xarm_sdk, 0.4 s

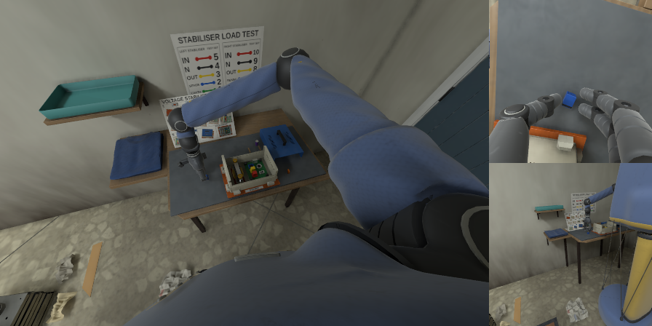R 661 53 843, 2 -1 -100, 99 15 2, 31, tips 0 -27 177, 15 26 178, -15 26 178. Base. Head -17 53. Camera 129 -25 1588, 58 -18 -80, -29 -96 0
arm.set_servo_cartesian([661.4, 53.2, 842.7, 178.9, 0.6, 98.9])
arm.set_gripper_position(172)
arm.move_thumb(0.0, -27.2, 177.1)
arm.move_index(15.2, 26.1, 178.4)
arm.move_middle(-15.2, 26.1, 178.1)
base.move(0.0, 0.0, 0.0)
head.move(-17.1, 52.7)

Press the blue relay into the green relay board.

arm.set_servo_cartesian([661.4, 52.2, 823.3, 179.0, 0.4, 99.7])
arm.set_gripper_position(173)
arm.move_thumb(0.0, -27.1, 177.2)
arm.move_index(15.2, 25.8, 178.0)
arm.move_middle(-15.2, 26.4, 178.7)
head.move(-17.2, 52.7)
